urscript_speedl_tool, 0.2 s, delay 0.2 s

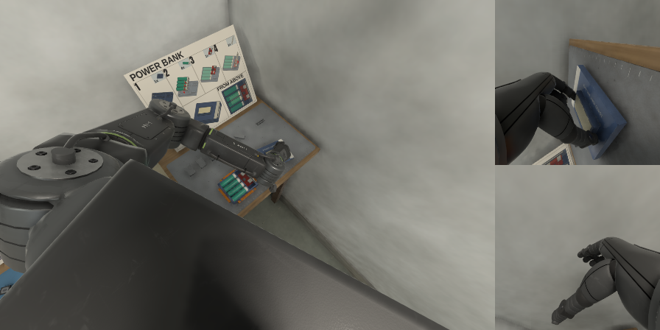R 248 28 305, -42 27 87, 91 13 40, 81, tips 13 -10 103, 18 89 104, 3 90 105, -11 90 102, -24 88 86. L 100 639 375, -29 75 59, -89 0 -45, 39, tips 12 -4 105, 13 -74 106, 5 -37 59, -8 -34 53, -17 -33 48. Base. Head 28 63. Camera 666, 0 89 45, 100 0 0

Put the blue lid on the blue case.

speedl(in_tool([0.000, 0.002, 0.001, 0.00, 0.00, 0.00]), a=5) # right
rq_move(0) # right
set_thumb([0.000, 0.000, 0.000]) # right
set_index([0.000, 0.000, 0.000]) # right
set_middle([0.000, 0.000, 0.000]) # right
set_ring([0.000, 0.000, 0.000]) # right
set_little([0.000, 0.000, 0.000]) # right
speedl(in_tool([-0.005, 0.075, -0.054, -0.06, 0.00, -0.08]), a=5) # left
rq_move(178) # left
set_thumb([0.000, 0.000, 0.000]) # left
set_index([0.000, 0.000, 0.000]) # left
set_middle([0.000, 0.000, -0.009]) # left
set_ring([0.000, 0.000, 0.000]) # left
set_little([-0.003, 0.000, -0.008]) # left
set_base([0.000, 0.000, 0.00])
set_head([0.00, 0.00])
